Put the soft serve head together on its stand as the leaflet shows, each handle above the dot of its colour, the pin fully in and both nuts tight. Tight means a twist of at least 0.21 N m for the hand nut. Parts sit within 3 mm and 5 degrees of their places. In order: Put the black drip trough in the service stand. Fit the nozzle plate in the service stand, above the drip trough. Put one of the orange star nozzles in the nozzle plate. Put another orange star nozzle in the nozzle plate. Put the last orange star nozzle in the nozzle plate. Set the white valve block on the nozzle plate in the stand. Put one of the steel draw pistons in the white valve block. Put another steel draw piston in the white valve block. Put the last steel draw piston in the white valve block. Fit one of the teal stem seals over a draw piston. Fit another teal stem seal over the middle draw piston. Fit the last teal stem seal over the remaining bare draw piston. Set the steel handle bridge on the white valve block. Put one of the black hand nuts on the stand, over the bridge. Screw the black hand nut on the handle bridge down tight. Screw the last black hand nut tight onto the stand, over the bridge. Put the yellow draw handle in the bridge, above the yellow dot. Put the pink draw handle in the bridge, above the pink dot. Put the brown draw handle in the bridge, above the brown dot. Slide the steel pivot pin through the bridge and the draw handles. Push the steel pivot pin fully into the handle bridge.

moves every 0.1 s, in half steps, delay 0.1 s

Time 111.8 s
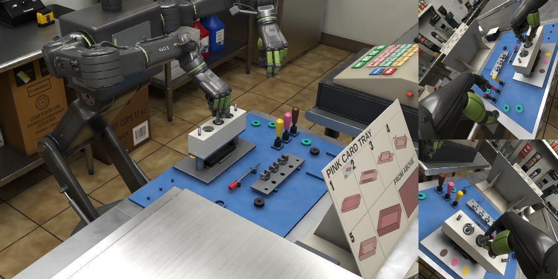C533 R505681569502600498589497455000t515536625i516557626m506545563r490542556l478542551e436622520 L545668619499600500471500596055t515488625i524418625m506418625r490460566l479461560e528642714

R498510501t502510497i502489496r500501500
Rt501503499i501496499
Rt500499500i500501500r500499500
Rt500497500i500503500r500499500
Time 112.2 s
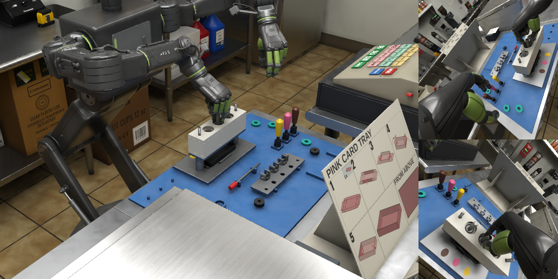C533 R505683569502600498589497455002t515535625i516558626m506545563r490542556l478542551e437624520 L545668619499600500471500596055t515488625i524418625m506418625r490460566l479461560e528642714

Rt500495500i499505500
Rt500490499i499510499m500498503r500500503l501498502
Rt500493500i499508500m500497505r500499503l500499503
R496498499t500497500i500504500m500499507r500499507l501498505
